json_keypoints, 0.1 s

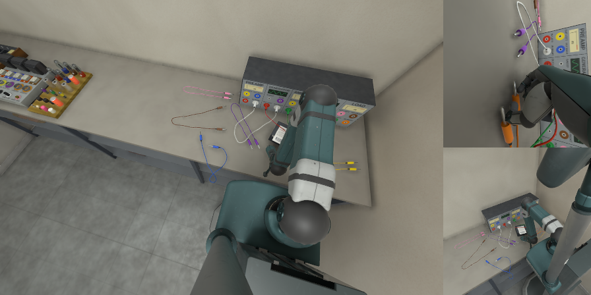R 441 -18 854, 32 -45 -83, 81 58 0, 13, tips 17 27 106, 17 67 108, 7 43 75. Base. Camera -3 189 1778, 40 11 -91, 26 -96 0
{"arm": {"points": [402.8, 35.9, 953.7, 427.7, -27.8, 853.7, 454.8, -8.2, 853.5], "thumb": [17.0, 26.9, 106.4], "index": [17.3, 67.3, 107.7], "middle": [6.6, 43.4, 74.6]}, "base": [0.0, 0.0, 0.000]}

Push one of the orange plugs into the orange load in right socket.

{"arm": {"points": [406.3, 24.2, 950.4, 429.6, -40.2, 850.5, 457.6, -21.5, 850.6], "thumb": [17.7, 26.2, 106.5], "index": [17.2, 66.9, 106.9], "middle": [6.6, 44.2, 74.2]}, "base": [0.1, 0.0, 0.000]}
